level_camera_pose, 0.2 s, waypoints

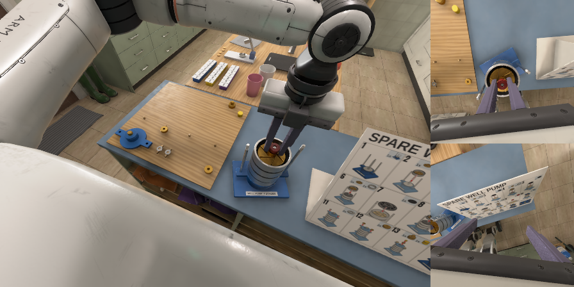R 481 158 40, 0 100 0, 62 0 -78, 128. L 149 343 234, 0 100 0, 93 0 -36, 25. Base. Head 23 54. Camera 1359, 0 81 58, 100 0 0
R620539260500600500562500422128 L537586308500600500593500464025 B500500500 E500500

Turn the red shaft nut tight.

L537586308500600500567500425016
